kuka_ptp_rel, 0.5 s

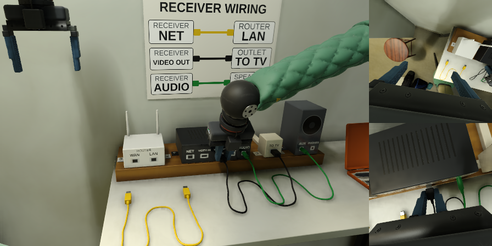R joints 116 20 -110 120 -100 74 -75, 655 76 873, 42 -3 -91, -7 -100 0, 19. L joints 146 63 -126 99 115 -101 31, 684 495 1130, 0 0 -100, 0 -100 0, 110. Torso joints 468. Camera 62 329 1213, 91 -21 -36, -23 -97 1

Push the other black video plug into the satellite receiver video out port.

R: PTP_REL {A1 -0.45, A2 0.22, A3 -0.15, A4 -1.64, A5 -0.01, A6 -0.35, A7 -1.76}
R: GRIP(0.0)
L: PTP_REL {A1 -0.11, A2 -0.11, A3 -0.02, A4 -0.11, A5 0.01, A6 0.06, A7 -0.04}
